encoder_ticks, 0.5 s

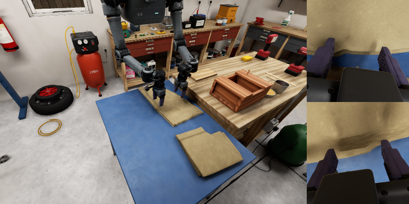R joints 9 -1 -11 81 -42 -89 -36, 445 -116 67, 0 0 -100, 100 0 0, 76. L joints 19 1 -20 70 -72 -82 1, 445 79 68, 0 0 -100, -100 0 0, 76. Torso joints 599. Base. Camera 1084 -565 747, -63 40 -66, 51 86 4
2146,2036,1920,2966,1565,1034,1635,76,2262,2063,1816,2848,1233,1116,2055,76,599,0,0,2048

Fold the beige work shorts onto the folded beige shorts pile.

2148,2048,1910,2952,1568,1054,1635,76,2262,2082,1786,2843,1268,1144,2046,76,599,0,0,2048
